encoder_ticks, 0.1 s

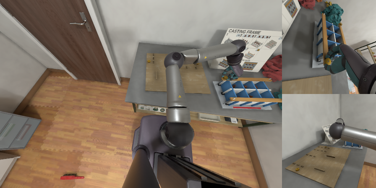R joints -7 77 -91 76 53 68 46, 500 -389 117, 1 2 -100, -36 -93 -2, 20, tips 15 28 124, 24 63 125, 6 64 126, -10 41 57, -22 41 51. Torso joints 607. Base. Camera 4 163 671, 44 6 -90, 14 -99 0
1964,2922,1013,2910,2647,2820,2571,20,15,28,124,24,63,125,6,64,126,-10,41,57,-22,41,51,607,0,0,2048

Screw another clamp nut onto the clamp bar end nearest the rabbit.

2103,2976,974,2641,2602,3167,3032,5,19,39,121,23,59,124,6,57,123,-10,42,56,-22,42,51,607,0,0,2048
